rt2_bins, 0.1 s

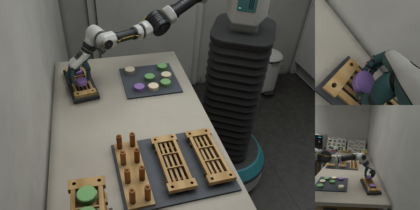R 546 -660 78, 0 0 -100, 78 -63 0, 45, tips 16 13 125, 24 73 125, 6 73 125, -10 43 56, -22 41 51. Base. Camera 1633 64 912, -75 -24 -61, -31 95 1

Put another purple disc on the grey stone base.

0 128 128 128 128 128 128 175 127 128 128 128 128 128 128 128 128 128 128 128 128 128 128 128 128 128
